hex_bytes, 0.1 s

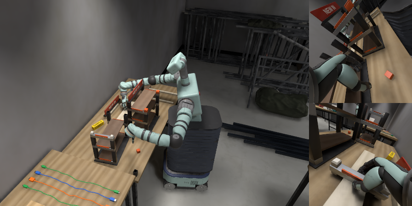R -233 1296 1718, 41 90 -15, -34 0 -94, 20, tips 12 23 104, 17 56 105, 4 57 105. L -145 1181 1183, -1 100 0, 22 0 -98, 43, tips 12 -11 105, 18 -68 106, 3 -67 105. Base. Camera 1336, 1 59 81, 100 -1 0

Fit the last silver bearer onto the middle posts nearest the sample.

85A7F1757800800800ED78008008008008008008008008007FC7FC80280080080073F800800800800800800800800800800800800
